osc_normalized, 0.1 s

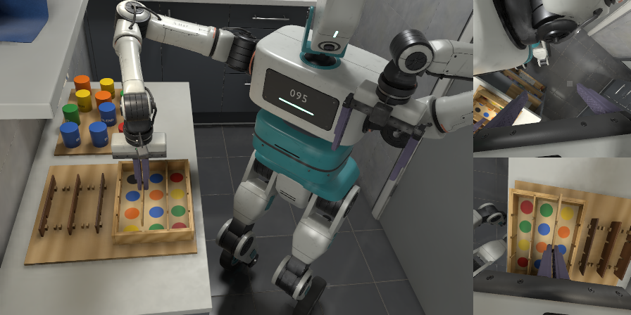R 440 -258 92, 0 -1 -100, 70 -71 1, 4. L 217 215 333, 0 0 -100, 0 100 0, 128. Base. Camera 933 326 911, -62 -38 -68, -59 80 9

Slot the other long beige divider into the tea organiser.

[0.000, 0.000, -0.013, 0.004, -0.001, 0.000, 1.00, 0.000, 0.000, 0.000, 0.000, 0.000, 0.000, -1.00, 0.000, 0.000, 0.000]
